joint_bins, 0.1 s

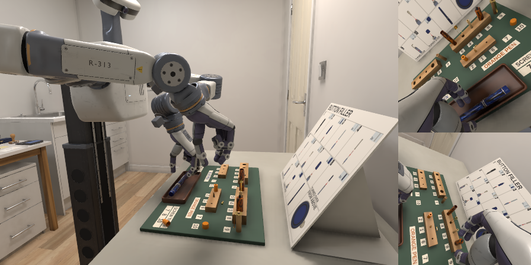R joints 98 82 -106 114 98 -46 -17, 481 -322 960, 0 0 -100, 71 71 0, 24, tips 15 27 124, 24 67 125, 6 66 125, -10 40 66, -21 39 60. L joints 80 -9 -102 98 63 -92 111, 348 -148 859, -31 8 -95, -95 -4 31, 32, tips 15 -21 125, 24 -68 126, 6 -69 125, -10 -41 62, -22 -40 55. Torso joints 694. Base. Camera 570 -825 1121, -22 96 -18, 97 22 -3

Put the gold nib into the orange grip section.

128 128 128 128 128 129 128 64 128 128 128 128 128 128 128 128 128 128 128 128 128 128 128 134 136 136 136 134 123 125 81 128 128 128 128 128 128 128 128 128 128 129 130 128 128 128 129 128 128 128
